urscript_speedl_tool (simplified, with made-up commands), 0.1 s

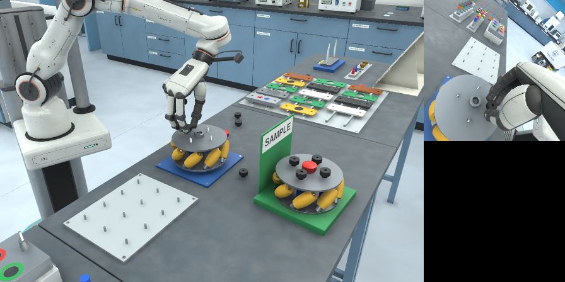R -80 500 1010, -2 100 -2, -72 -3 -69, 17, tips 22 48 177, 34 86 178, 9 86 178, -14 60 79, -31 60 72. Camera 616, -1 48 87, 100 2 0

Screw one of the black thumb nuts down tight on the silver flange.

speedl(in_tool([0.000, 0.000, 0.000, 0.00, 0.00, 0.58]), a=5)
rq_move(251)
set_thumb([0.000, 0.000, 0.000])
set_index([0.000, 0.000, 0.000])
set_middle([0.000, 0.000, 0.000])
set_ring([0.000, 0.000, 0.000])
set_little([0.000, 0.000, 0.000])
